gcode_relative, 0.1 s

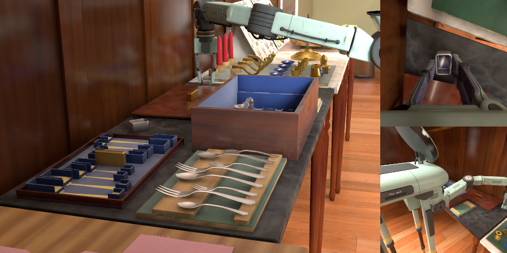R 842 -229 812, 0 0 -100, -96 -29 0, 33. Base. Camera 267 1643 1197, 31 -91 -28, -95 -32 -2

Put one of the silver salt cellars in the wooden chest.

G91 G1 X0.0 Y0.0 Z3.4 A0.0 B0.0 C0.0 S27.6
